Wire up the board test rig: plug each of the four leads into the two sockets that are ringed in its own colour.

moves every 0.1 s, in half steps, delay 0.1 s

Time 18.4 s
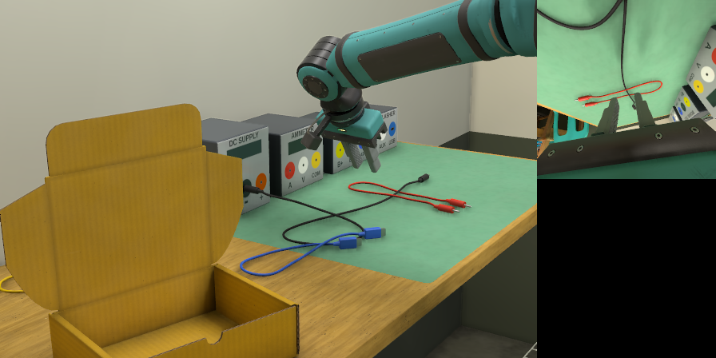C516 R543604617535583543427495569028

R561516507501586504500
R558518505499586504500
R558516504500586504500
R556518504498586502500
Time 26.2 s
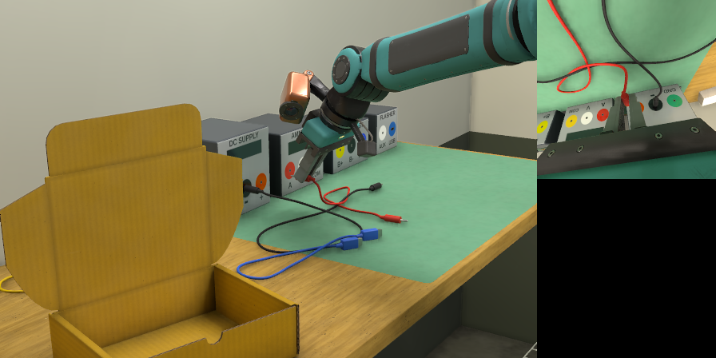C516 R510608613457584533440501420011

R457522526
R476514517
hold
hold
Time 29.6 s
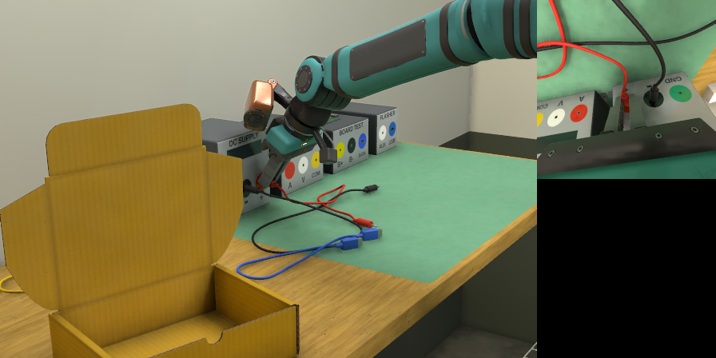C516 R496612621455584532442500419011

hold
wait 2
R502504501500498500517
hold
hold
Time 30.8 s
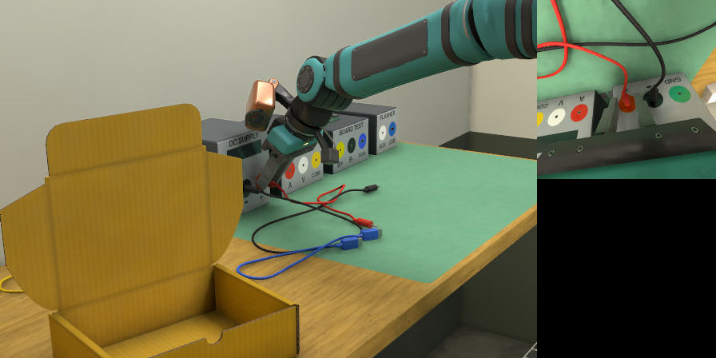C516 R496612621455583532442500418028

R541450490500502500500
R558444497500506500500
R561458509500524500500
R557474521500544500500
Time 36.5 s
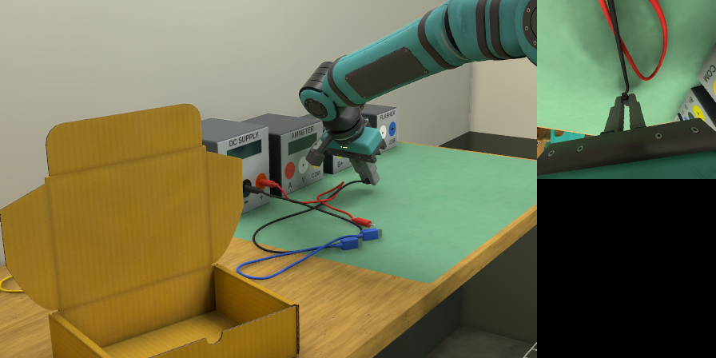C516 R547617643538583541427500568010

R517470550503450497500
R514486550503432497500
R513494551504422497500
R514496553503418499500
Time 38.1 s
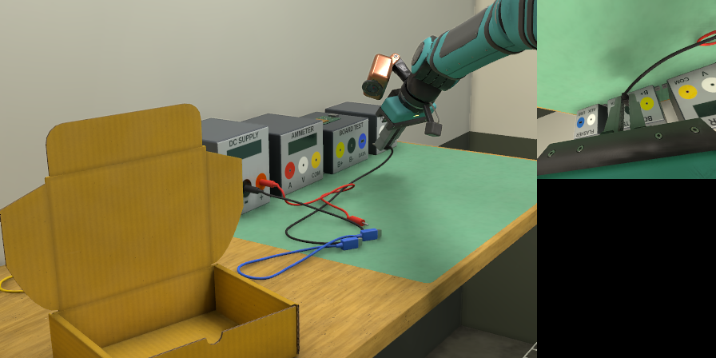C516 R555608669460579547424501434010

R474522569502472501500
R464528565500486500500
R462526550
R472520530
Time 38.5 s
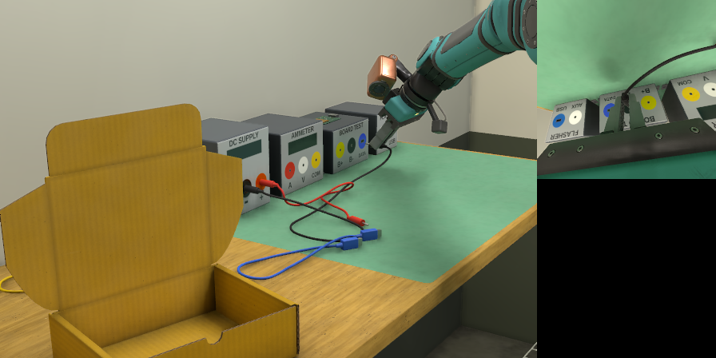C516 R552610679450578538440500420010

R481512517
R491510508
hold
hold
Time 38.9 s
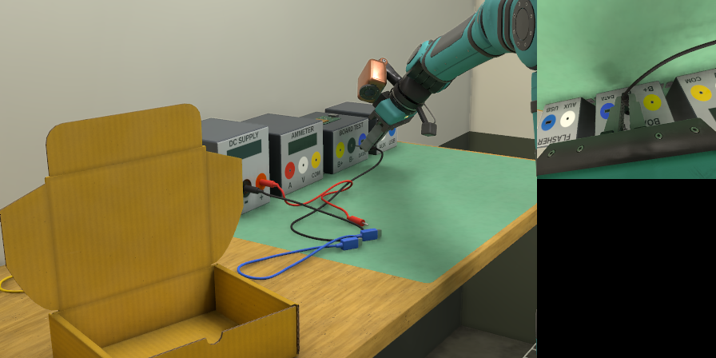C516 R548612683450578537441500419010

R501504503
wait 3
R500504504
R497504505
R494504506
R493504508
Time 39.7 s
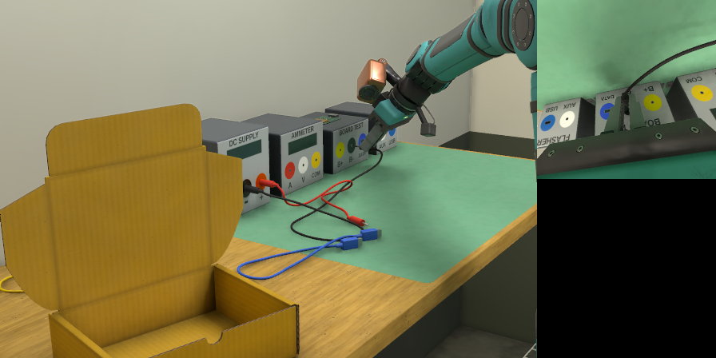C516 R548612683450578537441500419010

R492502509
R492502509
R490504510
R490504510
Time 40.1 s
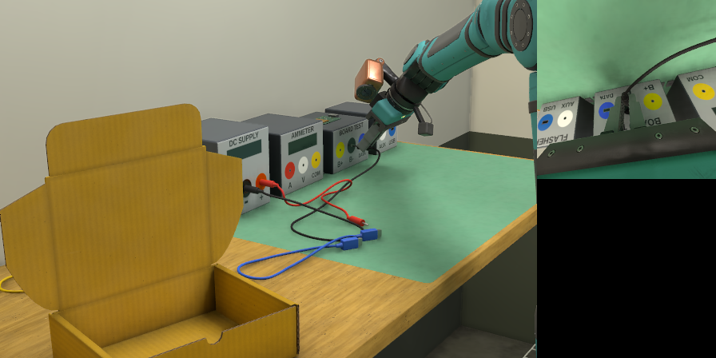C516 R547612684450578537441500419010

R490504510
R491504511
R489504512
R488504514
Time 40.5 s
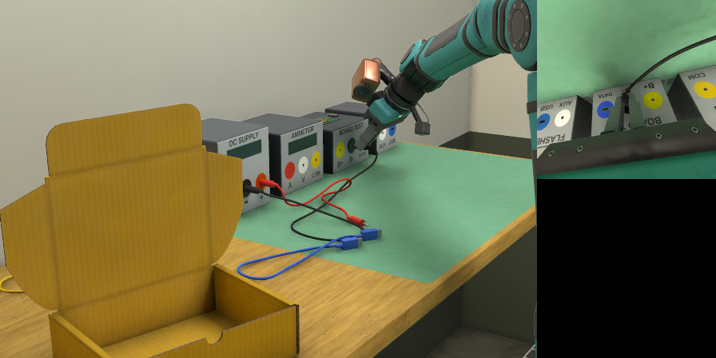C516 R546612685450578537441500419010

R488504514
R488504514502500504500
R484504516
R481504517504502505500
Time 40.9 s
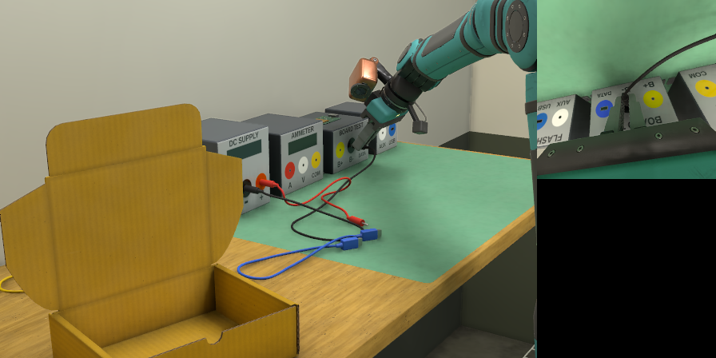C516 R545612685450579536441500419010

R484504516504502505500
hold
R487502515
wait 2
R495504509503502502500
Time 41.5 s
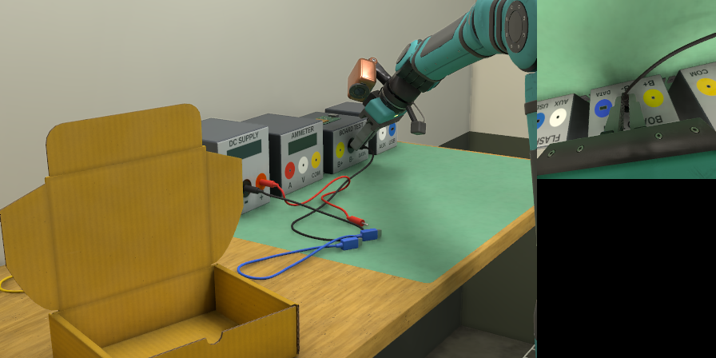C516 R544612686449578537441500419010

R503504502502502501500
hold
R503504502
R502504501500500500500
hold
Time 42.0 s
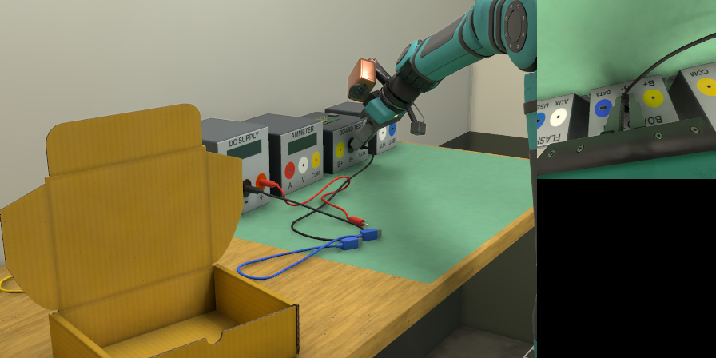C516 R544612686449578537441500419010

hold
hold
R502504501500500500515
hold
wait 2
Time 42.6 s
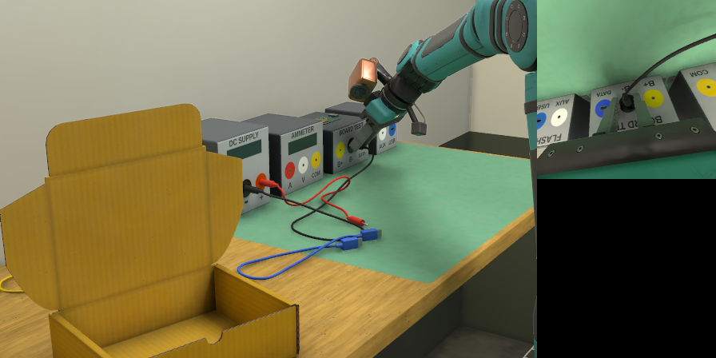C516 R544612686449578538441500419025

R501504503
R502500501
R508490498
R517478491
R525462473
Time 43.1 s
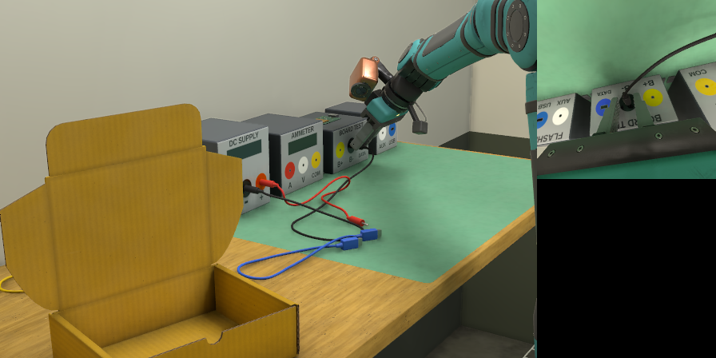C516 R545611685449578538441500419025

R530450448
R527450428498512499500
R517466418498532496500
R505484421496552495500
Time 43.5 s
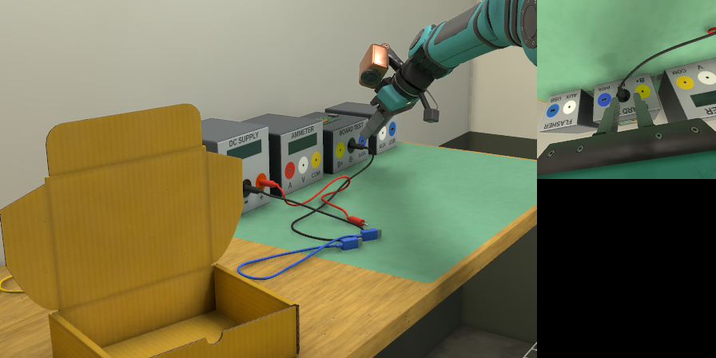C516 R549603677451578539438500421025

R499498430495566496500
R497504441497572497500
R497506449496572499500
R498506451496572499500
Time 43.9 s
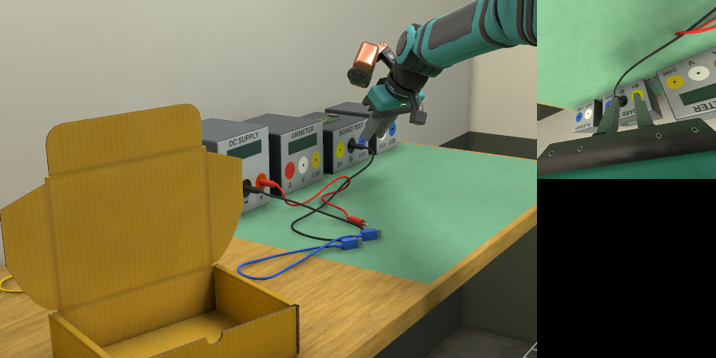C516 R549602665469580552414500448025

R499506452496572500500
R498506450496572498500
R498506448494576499500
R499504447494580500500
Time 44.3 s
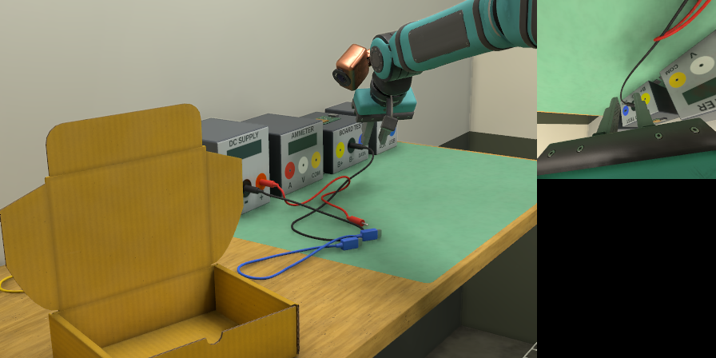C516 R549602656492581557401500486025

R500506444494584500500
R499506442496584502500
R498504441498584504500
R496504437500586506500
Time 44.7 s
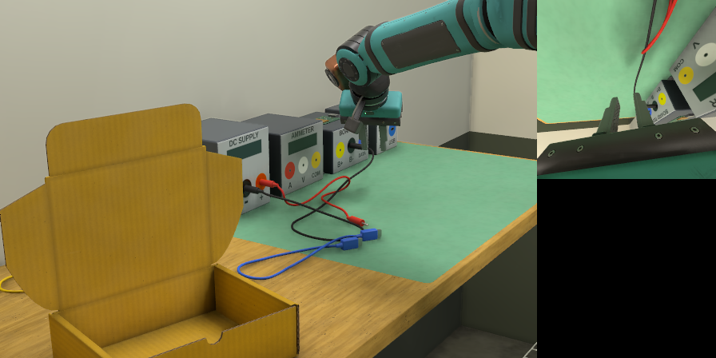C516 R549603646517583553405499531025

R496504436499586507500
R495506435500586507500
R494508434500584509500
R492510433498584510500
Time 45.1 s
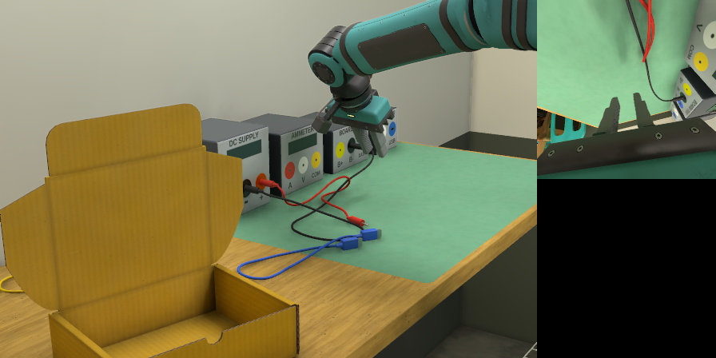C516 R548603636536584540430495572025

R489512434498584512500
R488514435497584514500
R487516433497584514500
R485518433495584514500
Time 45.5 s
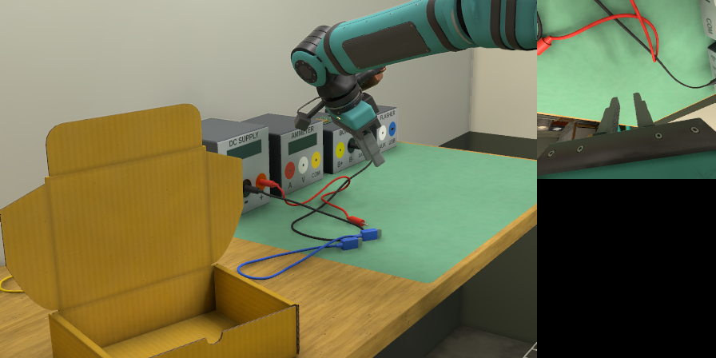C516 R546604624544587521471492595025

R485520432494586513500
R484522432491586511500
R483522431491584509500
R480524429489584509500
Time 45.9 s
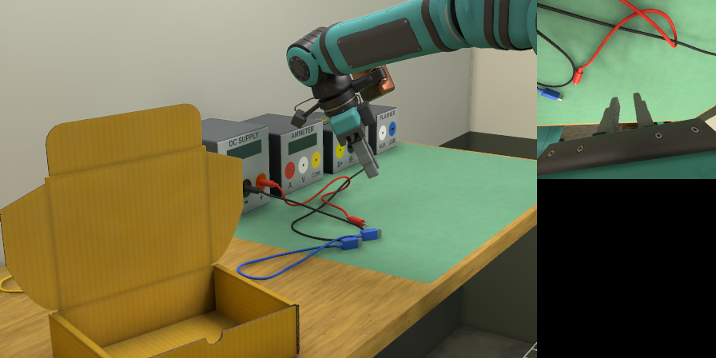C516 R544606613543590498518493598025

R479526425490578507500
R478528424490570505500
R480528426492554502500
R483526434495536502500
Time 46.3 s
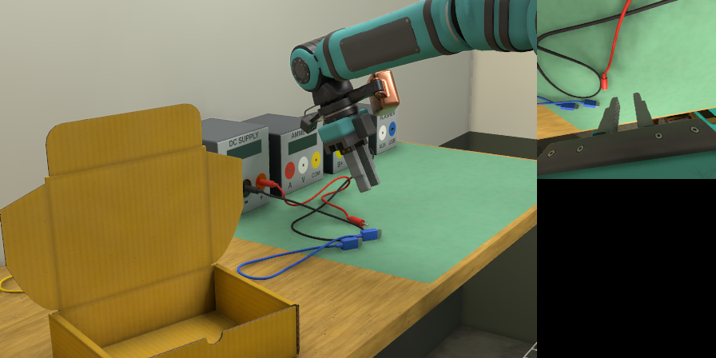C516 R541610601535591478557498582025

R486520452495520502500
R491516470
R494510486498504501500
hold
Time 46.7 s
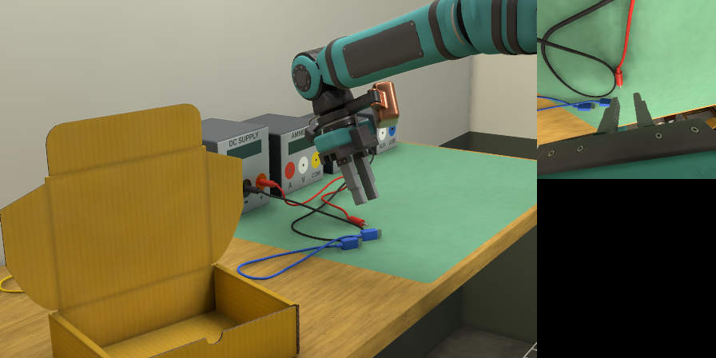C516 R539613593531591472567500574025

hold
hold
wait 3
R505508497
R513516491
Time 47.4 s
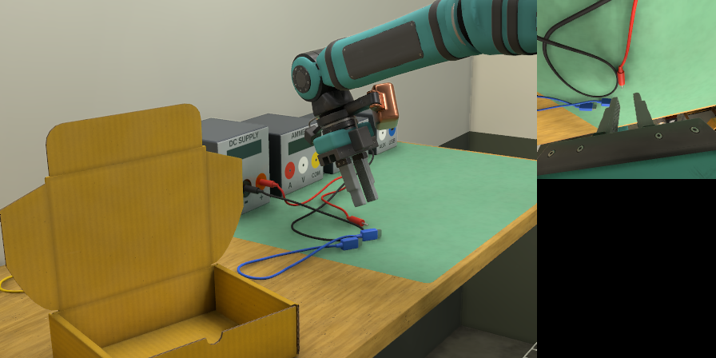C516 R539613592531591472567500574025

R521528483
R527538476498502500500
R521544481
R513546489
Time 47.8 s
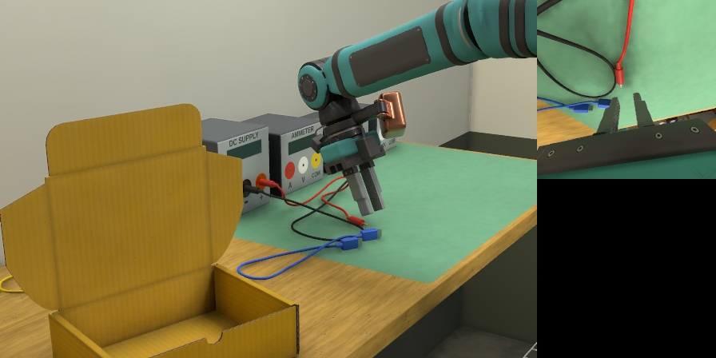C516 R542617589531591471568500574025

R497536503
R486524515
R478512523
R474506529
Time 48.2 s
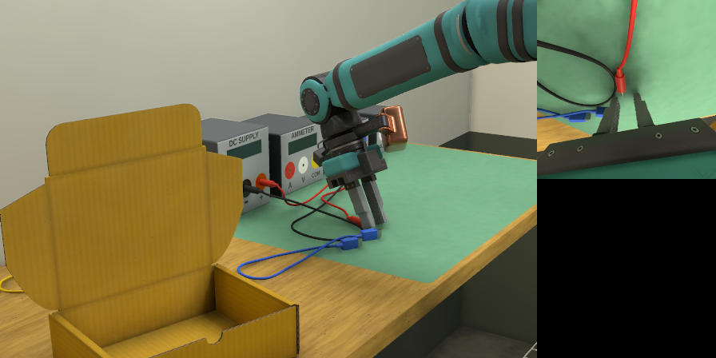C516 R542622589531590471568501573025

R472508530
R470508530
R473506526
R478506523
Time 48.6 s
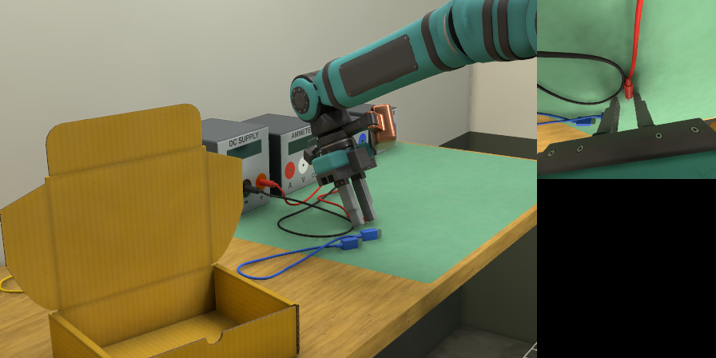C516 R538622593531590470568501574025

R486506517
hold
hold
hold
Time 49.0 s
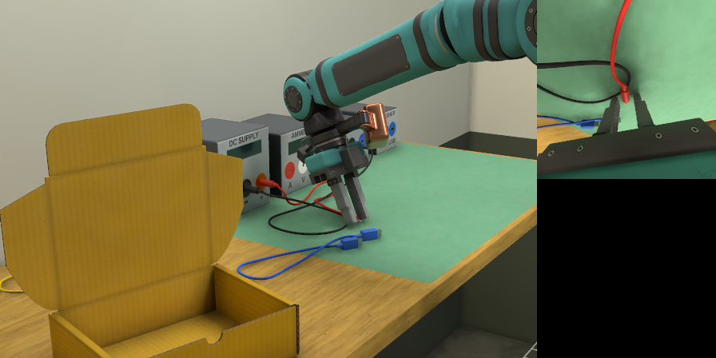C516 R535622595531590470568501574025

hold
hold
hold
hold
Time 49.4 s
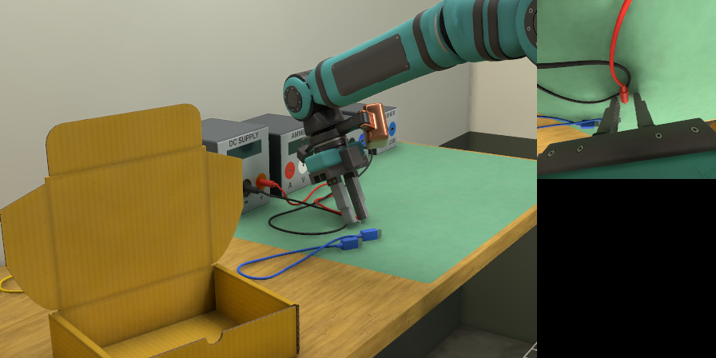C516 R535622595531590470568501574025

hold
R499506504502500499475
hold
hold
